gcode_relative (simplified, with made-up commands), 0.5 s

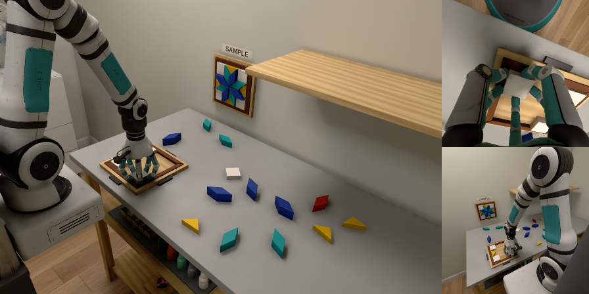R 388 69 36, 0 0 -100, 57 82 0, 51, tips 0 -31 147, 30 -9 146, 21 30 147, -19 28 147, -30 -10 147. Base. Camera -114 -735 722, 64 56 -52, 68 -73 4

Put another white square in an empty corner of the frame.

G91 G1 X0.0 Y0.0 Z0.0 A0.0 B0.0 C0.0 S54.9
M100 (thumb) 0.0 -4.5 1.1
M100 (index) 5.2 -2.4 1.8
M100 (middle) 6.0 8.7 2.6
M100 (ring) -5.0 6.8 2.2
M100 (little) -4.2 -3.0 1.1
